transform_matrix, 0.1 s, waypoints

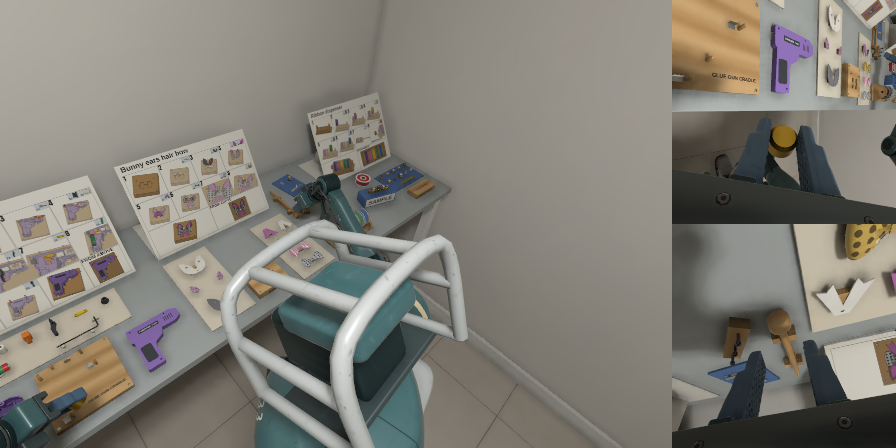R 523 -611 72, 56 -15 -81, 27 96 0, 36. L 461 197 161, 18 -74 -65, -37 -66 66, 24. Base. Camera -25 212 894, 33 -67 -67, -84 -52 11
right matrix: -0.784 0.266 0.560 0.523 0.217 0.964 -0.154 -0.611 -0.581 0.000 -0.814 0.072; gripper: 0.036
left matrix: 0.913 -0.366 0.179 0.461 -0.119 -0.660 -0.742 0.197 0.390 0.656 -0.646 0.161; gripper: 0.024
base: 0.000 0.000 0.000

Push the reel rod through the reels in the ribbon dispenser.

right matrix: -0.787 0.261 0.560 0.529 0.217 0.965 -0.145 -0.614 -0.578 0.007 -0.816 0.049
left matrix: 0.911 -0.369 0.184 0.461 -0.118 -0.661 -0.741 0.195 0.395 0.653 -0.646 0.161; gripper: 0.018
